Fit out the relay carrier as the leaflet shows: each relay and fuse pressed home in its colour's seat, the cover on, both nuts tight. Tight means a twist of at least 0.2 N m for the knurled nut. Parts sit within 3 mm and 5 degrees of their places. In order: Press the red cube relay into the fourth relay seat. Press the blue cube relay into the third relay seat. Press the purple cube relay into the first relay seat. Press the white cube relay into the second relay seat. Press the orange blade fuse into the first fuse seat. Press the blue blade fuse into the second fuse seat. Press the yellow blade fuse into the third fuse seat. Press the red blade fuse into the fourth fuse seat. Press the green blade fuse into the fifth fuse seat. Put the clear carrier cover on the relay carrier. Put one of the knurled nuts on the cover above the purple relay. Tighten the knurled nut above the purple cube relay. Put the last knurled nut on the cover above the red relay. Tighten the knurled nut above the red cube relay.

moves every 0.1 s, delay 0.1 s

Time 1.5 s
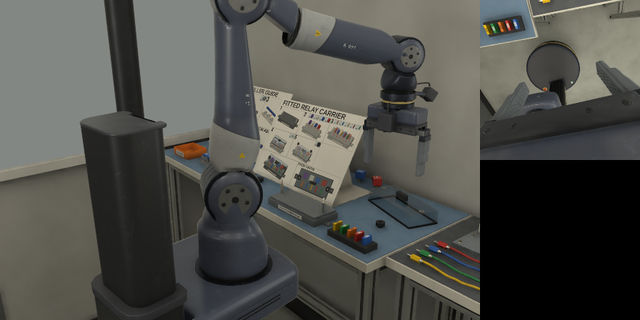C519 R574587488501600500567500426110e495499473

hold
B503503500
B512509500
B523518500
B533526500
B541532500
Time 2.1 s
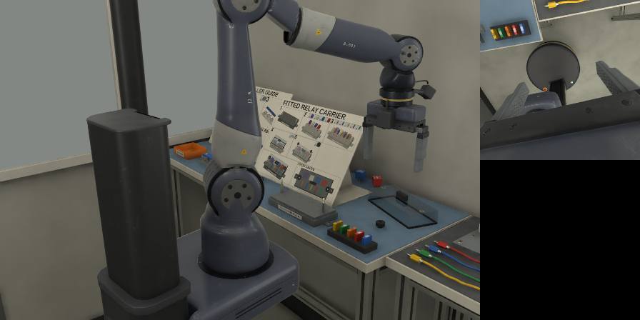C519 R575586498501600501567500426110e497499485

B545534500
B547536500
B544535500
B540531500
B532524500
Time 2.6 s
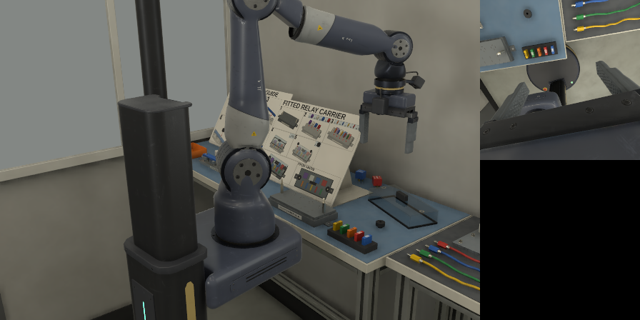C519 R580587527501600500567500426110e501499509

B522517500
B510508500
hold
hold
hold
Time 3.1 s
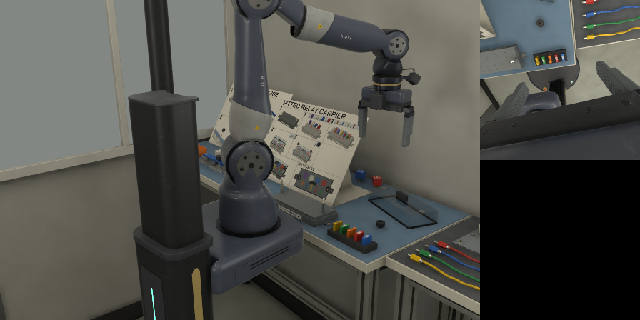C519 R582586535501600500567500426110e503499522

hold
hold
hold
R507509518502497498460
R514520537504493496460
R519526550507487494460
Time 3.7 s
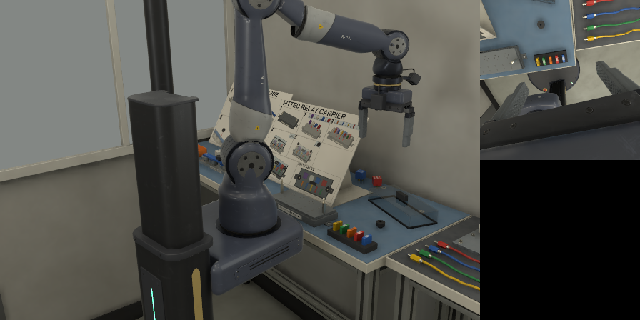C519 R583588539502600502568500427107e505499522

R521527555511481492460
R521528558514478491460
R520528557515478491464
R520526557516479492500
R520526557516479494500
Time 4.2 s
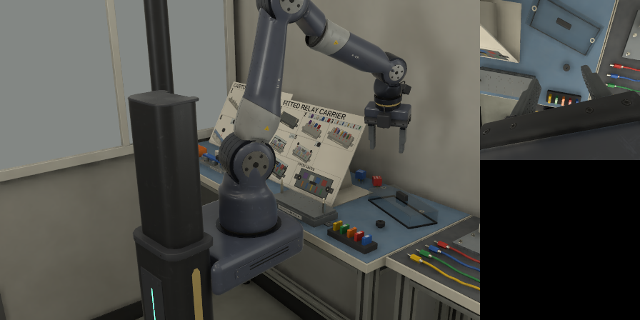C519 R596604571512596526590500457058e524503531

R519526558516478495500
R518526558517478496500
R518525556517480498500
R517524553515482499500
R514520544511487499500
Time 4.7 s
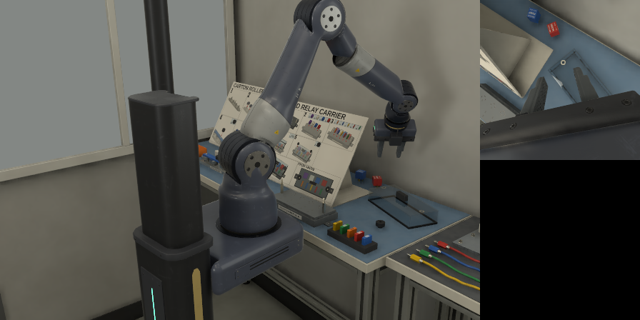C519 R607619602502583555600501495044e548518544

R510515533506493500500
R506508517
hold
R500498500501500499500
hold
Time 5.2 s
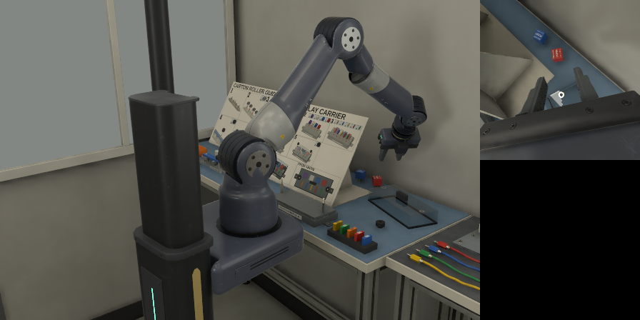C519 R611624614497579561600500504044e554524548

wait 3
R499499498
hold
hold
R499499499
hold
hold
R497511510497502500500
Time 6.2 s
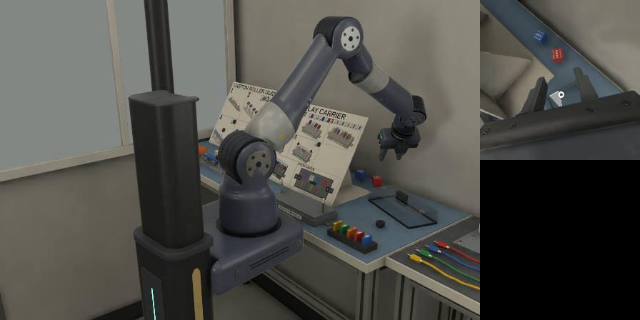C519 R611624613497579561600500505044e553524548

R495523520493504500500
R494530526490506500500
R494530527489507499500
R495526523491506499500
R496519517494504500500
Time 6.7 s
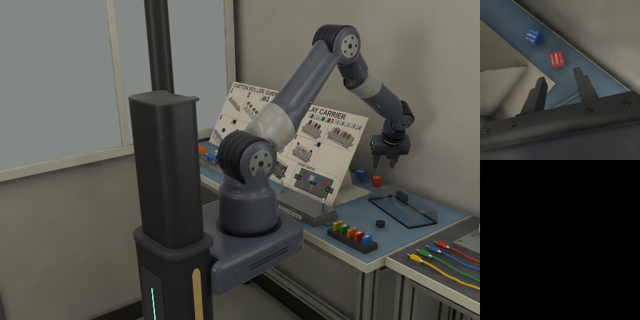C519 R609636624501586550600500496044e554531559

R497509508
R498502502
hold
R500499499
R500502500500501500500
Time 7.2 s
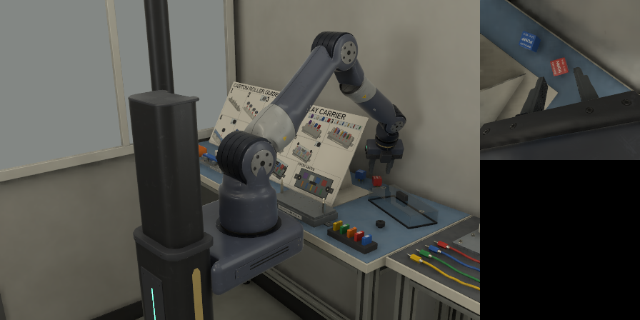C519 R608642629503589546600500493044e555534563

R500513506
R500523513500502500500
R500526514
R500521510
R500512505
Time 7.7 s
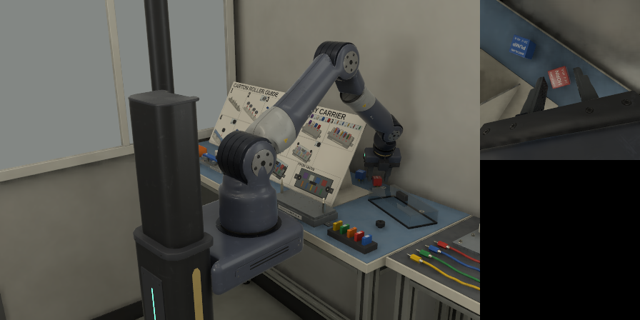C519 R608651634504589545600501490044e557541568

hold
hold
hold
R499497498500499500500
R499496497
R499497497500499500500
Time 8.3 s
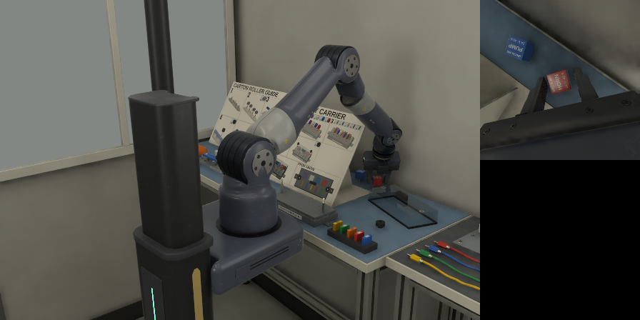C519 R608653635504589545600500491044e558543569

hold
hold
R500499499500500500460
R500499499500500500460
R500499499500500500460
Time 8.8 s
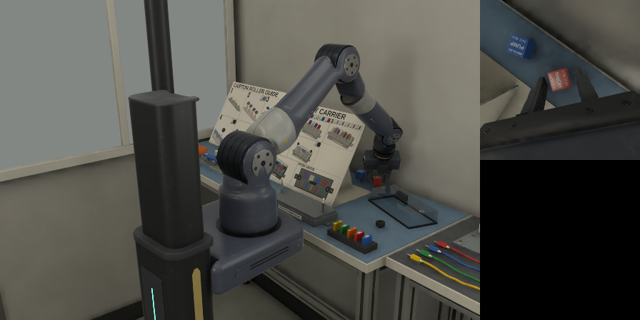C519 R608653634503589545600501492035e558543569

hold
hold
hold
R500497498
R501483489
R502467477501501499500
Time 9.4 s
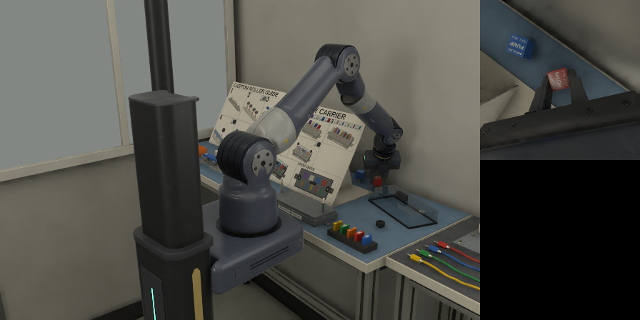C519 R608652634503589545600501492027e557540567

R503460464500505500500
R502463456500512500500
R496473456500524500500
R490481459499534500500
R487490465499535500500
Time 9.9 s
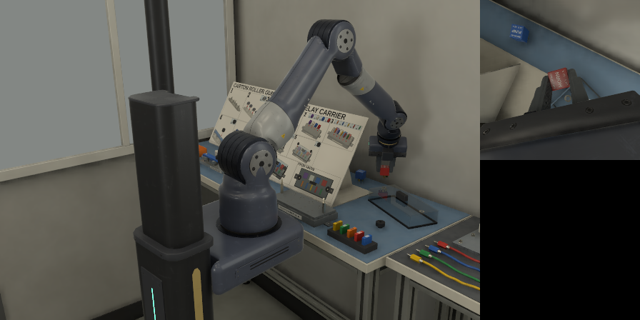C519 R607634613516589543594500465027e546521553

R486494469499533500500
R486497473499530500500
R486497477500527500500
R487498480500524500500
R487498481500523500500
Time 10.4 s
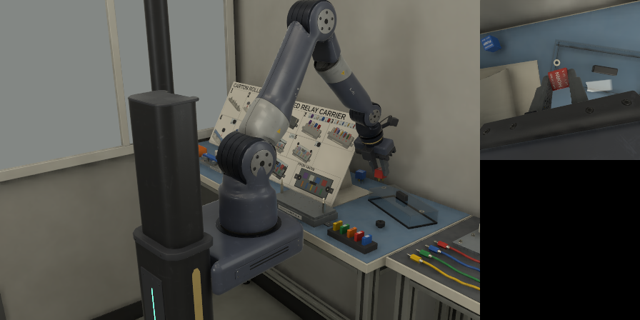C519 R600631599536589528560500420027e535513550

R485498481499524500500
R483498481499524500500
R482498482500525500500
R477498482500529499500
R471497481500534499500
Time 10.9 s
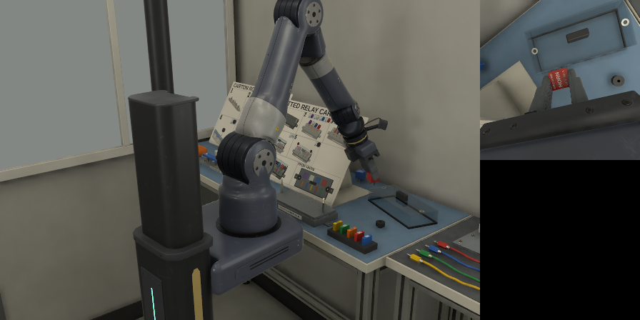C519 R591631590544589511524500403027e529510550

R466497483500537500500
R462498486500539500500
R459499488500541500500
R459500491500541500500
R457507492500539500500
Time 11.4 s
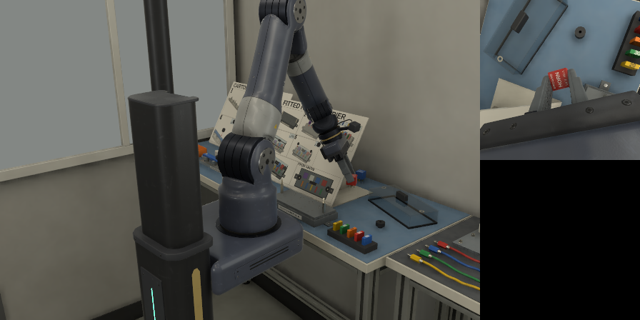C519 R570630582540589478450501413027e519509555

R454516493500535501500
R464523495500524501500
R481529497500511501500
R494523498501503501500
R498510499
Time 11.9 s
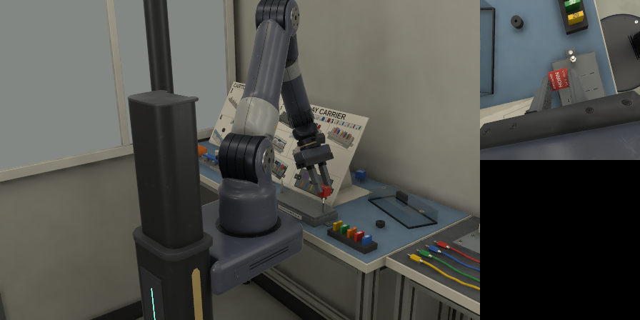C519 R553641580526589462418500443027e520514566

hold
R500500500
hold
R498500500
R495499500501500500500
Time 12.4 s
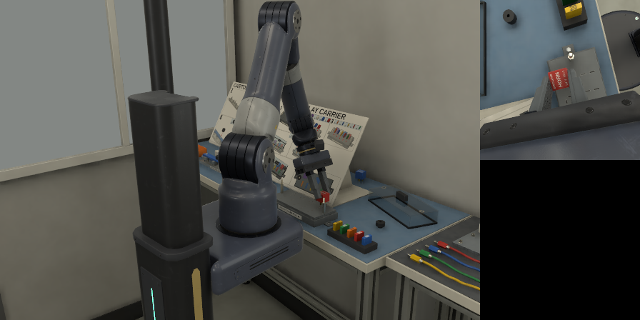C519 R553642580526589463418500443027e520515567

R495501500
R498504500
R500506500
R500505499
R500505499
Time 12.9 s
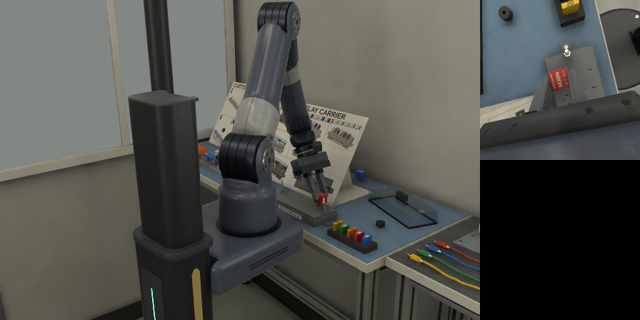C519 R551644581526590464418501443027e520516568

R500505499
R500506499
hold
hold
R500501499
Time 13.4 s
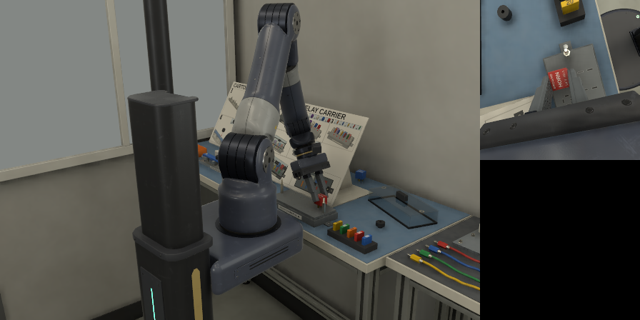C519 R551645580526589463418501443027e520516569

R500497499
R501497498
R501499497501500500500
R501502498
R501503499
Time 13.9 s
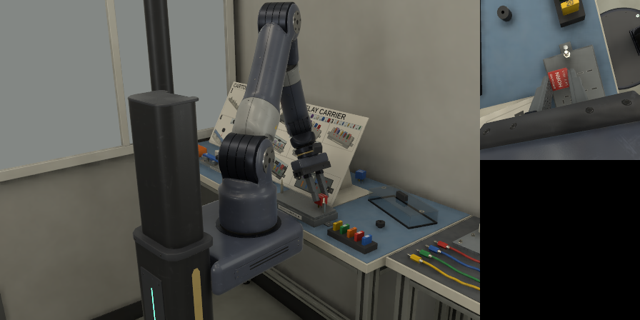C519 R551644580526590465418501443027e520515568

R500505500
R500506499
R500505499
hold
hold
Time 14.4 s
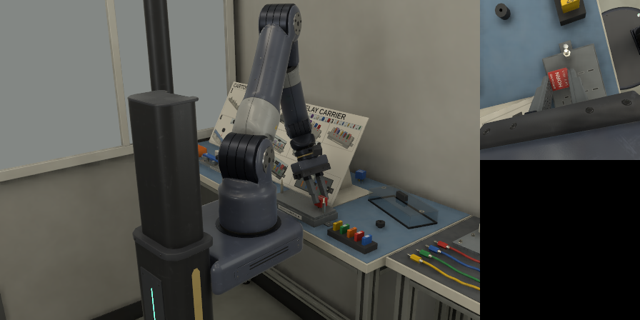C519 R551646580526590464418501443027e521516569

R501507498
R501512498
R501513498
R501511497
R501511497
hold
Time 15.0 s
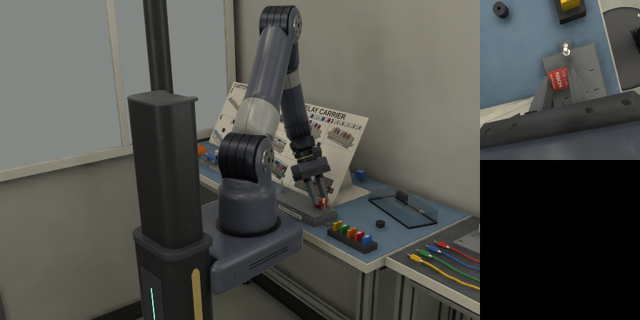C519 R551647580526589464418501443027e521518571

hold
R501504498
R500499499
R500498499
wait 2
R500498500500500500527
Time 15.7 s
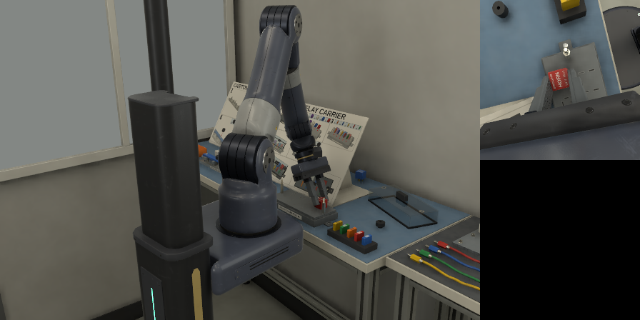C519 R551647580526590465418501443027e521517570

hold
R499498499
hold
hold
hold
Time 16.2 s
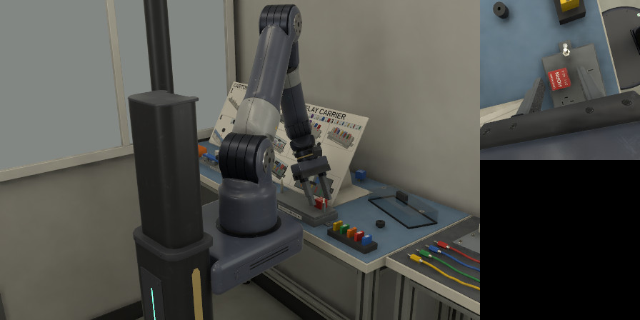C519 R551647580526590464418501443054e521517570

R501490500
R502471500
R512462502504502503500
R528467507511504508500
R540478512519507514500
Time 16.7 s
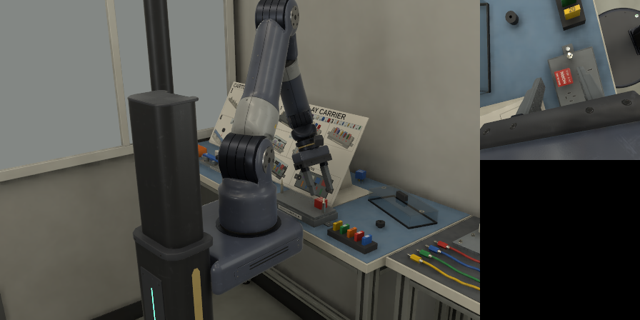C519 R555635581522592468417501445054e520510557

R546488516526509517500
R549493520531510518500
R549495524533510517500
R546496530533510515500
R543497537533510514500
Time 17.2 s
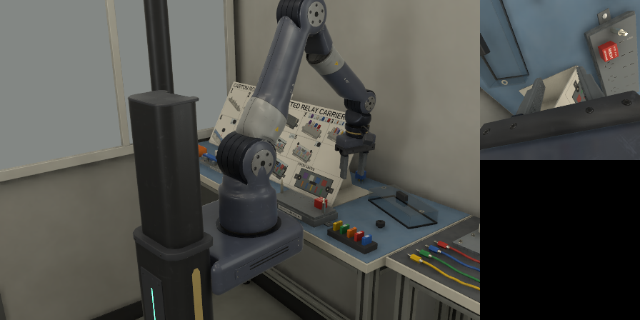C519 R581629591492598519408500460054e538513546

R540499545535510513500
R534502551534510512500
R526506553527508508500
R518512554515504504500
R508519553507501502500
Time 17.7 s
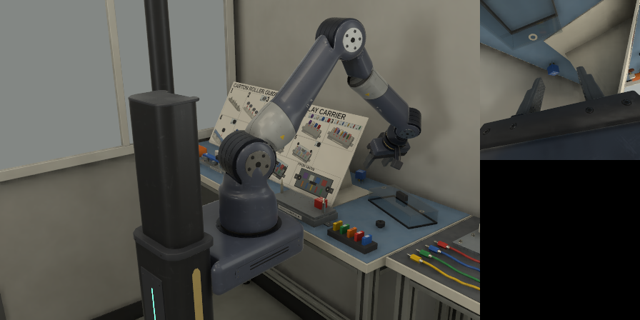C519 R601630616483570570403500476054e559530551

R498524550
R492525544
R490521534
R491514521
R494506509
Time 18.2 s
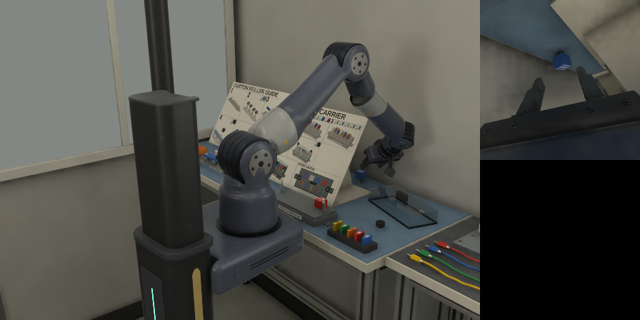C519 R602641638483567572403500477054e562542562

hold
hold
hold
hold
R495512511500501500500
R492523522501501500500
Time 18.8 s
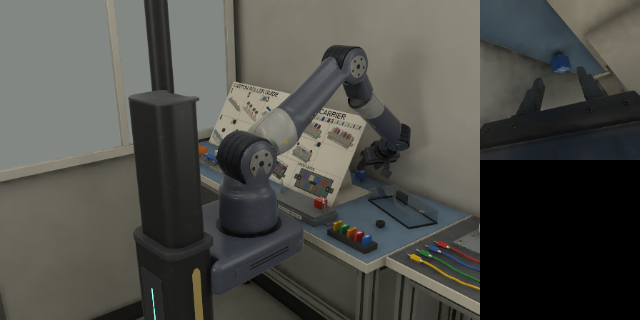C519 R601642641482567572403500476054e561543564

R491525525
R494519520
R496510511
R499502503
hold
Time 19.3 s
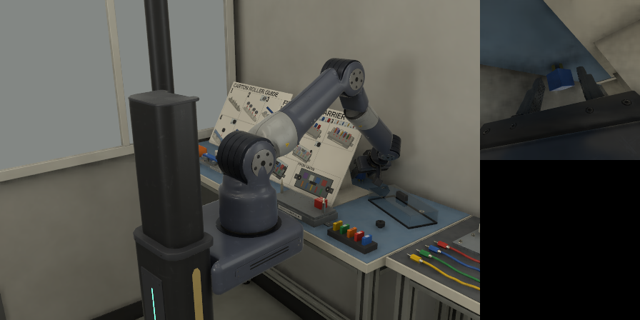C519 R598653651483566573403500477054e562553572

hold
R499499499500501500460
R499499499500501500460
R500499499500500500460
R500500499500499500460
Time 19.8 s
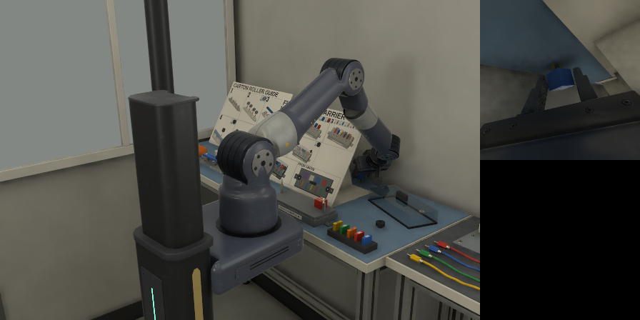C519 R598653651484566573402500478039e562552572

R500500499500500500490
R500500499500500500490
R500497497500500500490
R504487486
R508474473
R510470459
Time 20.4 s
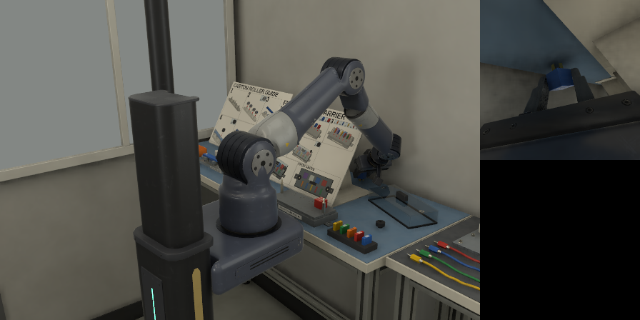C519 R599649648483566573402500478037e562547568

R507473450500498500500
R496480445500491500500
R485486444500483500500
R478491445500472501500
R474495448500463501500
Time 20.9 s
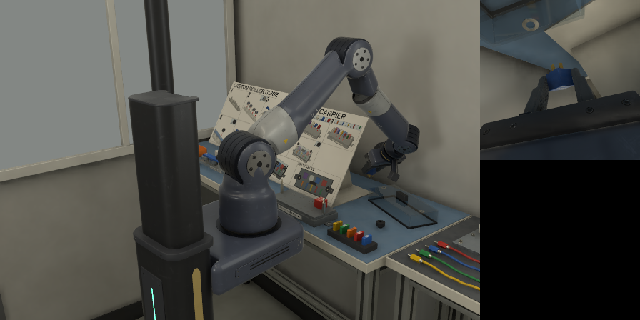C519 R597638620472566569408501461037e563536552

R472498447500459501500
R472499447500459501500
R472503447500459501500
R472507448499460500500
R472514450499462500500
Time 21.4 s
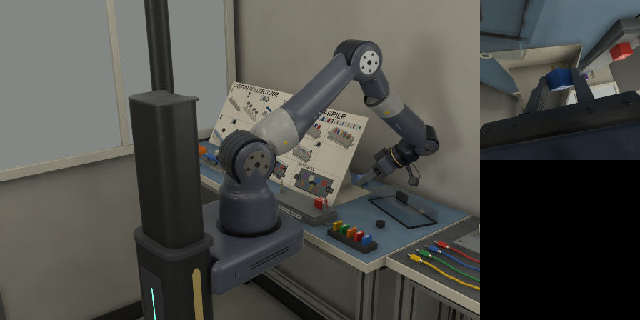C519 R582638592432566532458501409037e566539550

R475521456500466501500
R483527471500478501500
R491528486
R496518495
R498506498500499500500
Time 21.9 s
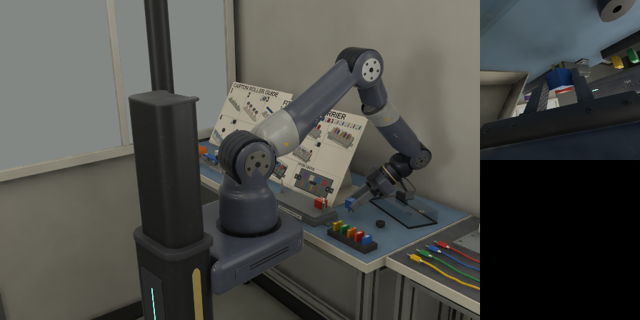C519 R572651576425566502497500400037e569545553

hold
hold
R500504499
R500508499
R500506499
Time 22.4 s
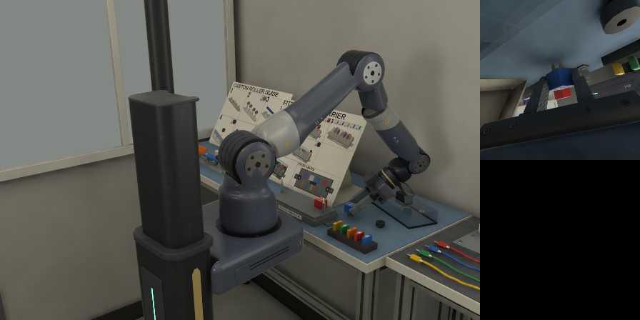C519 R572653576425566502498500400037e570547554

R500501500500500499500
hold
hold
R500501500500500500510
hold
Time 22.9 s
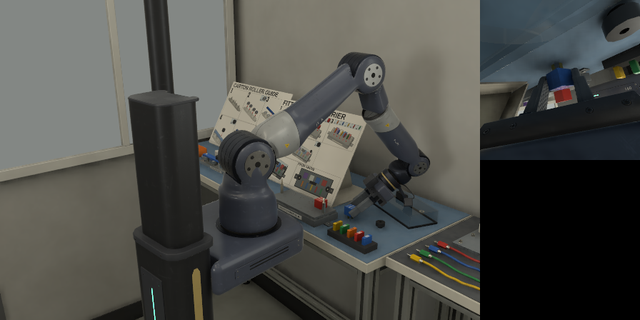C519 R572653576425566501498500400037e570547554

hold
R499499499
R500492498500498496500
R501481498501493490500
R501478498502487482500
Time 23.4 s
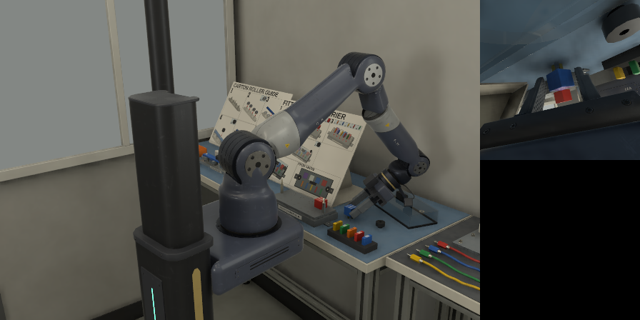C519 R572651576428569499501500400047e566542554

R502484497504480474500
R502490497507477469500
R501492498510476468500
R500491500512476470500
R499489502514477472500
